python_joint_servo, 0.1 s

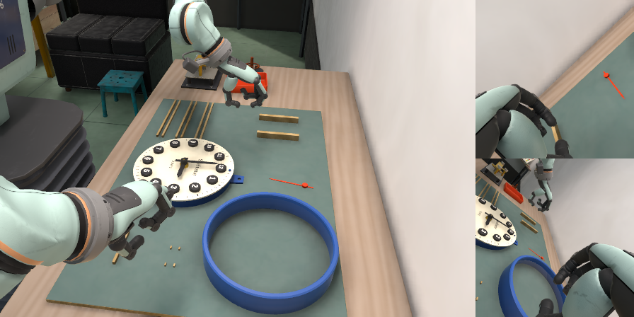R joints 122 94 -134 104 -14 40 77, 492 -308 176, 15 26 -95, 46 83 30, 13, tips 15 21 91, 14 57 92, 5 36 62. L joints 85 51 -74 108 73 -95 115, 563 102 128, 7 -1 -100, -99 -9 -7, 11, tips 14 -23 90, 15 -56 92, 5 -36 62. Torso joints 215. Base. Camera 621 -597 520, -8 79 -60, 99 12 3
right.servo_j([2.122, 1.646, -2.344, 1.811, -0.244, 0.706, 1.344])
right.gripper.move(0.013)
right.move_thumb(0.015, 0.021, 0.091)
right.move_index(0.014, 0.057, 0.092)
right.move_middle(0.005, 0.036, 0.062)
left.servo_j([1.483, 0.883, -1.288, 1.882, 1.277, -1.654, 2.008])
left.gripper.move(0.011)
left.move_thumb(0.014, -0.023, 0.090)
left.move_index(0.015, -0.056, 0.092)
left.move_middle(0.005, -0.036, 0.062)
torso.move(0.215)
base.move(0.000, 0.000, 0.000)

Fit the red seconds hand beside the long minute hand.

right.servo_j([2.081, 1.645, -2.321, 1.793, -0.226, 0.734, 1.289])
right.move_thumb(0.015, 0.021, 0.090)
right.move_middle(0.005, 0.036, 0.063)
left.servo_j([1.570, 0.646, -1.337, 1.643, 1.444, -1.883, 2.313])
